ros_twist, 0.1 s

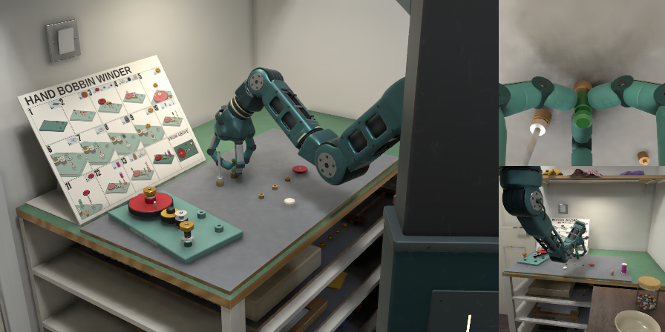R 456 397 28, 5 5 -100, -20 -98 -6, 12, tips 0 -14 137, 13 7 137, -13 7 137. Base. Camera -954 266 664, 91 6 -40, 6 -100 -2

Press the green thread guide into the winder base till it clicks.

twist: {linear: {x: 0.000, y: 0.000, z: 0.000}, angular: {x: 0.00, y: 0.00, z: 0.00}}
gripper: {position: 0.000}
thumb: {thumb_x: 0.000, thumb_y: 0.000, thumb_z: 0.000}
index: {index_x: -0.003, index_y: 0.000, index_z: -0.019}
middle: {middle_x: 0.009, middle_y: -0.001, middle_z: -0.020}
cmd_vel: {linear: {x: 0.000, y: 0.000}, angular: {z: 0.00}}
